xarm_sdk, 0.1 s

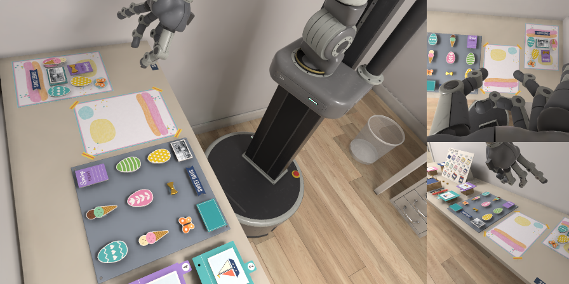R 525 -282 1116, 51 -18 -84, -33 -94 0, 55, tips 0 -34 176, 30 126 155, 0 44 178, -30 -25 119. Camera 916 242 1631, -52 -31 -80, -69 70 18
arm.set_servo_cartesian([525.3, -282.3, 1116.1, 179.9, -32.7, -19.5])
arm.set_gripper_position(305)
arm.move_thumb(0.0, -33.5, 176.2)
arm.move_index(30.3, 125.9, 155.3)
arm.move_middle(0.0, 44.5, 177.8)
arm.move_ring(-30.3, -25.2, 118.8)

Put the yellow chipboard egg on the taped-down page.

arm.set_servo_cartesian([529.7, -266.8, 1091.0, 179.8, -32.7, -19.4])
arm.set_gripper_position(304)
arm.move_thumb(0.0, -33.8, 176.1)
arm.move_index(30.3, 125.8, 155.3)
arm.move_middle(0.0, 44.3, 177.8)
arm.move_ring(-30.3, -25.1, 118.7)
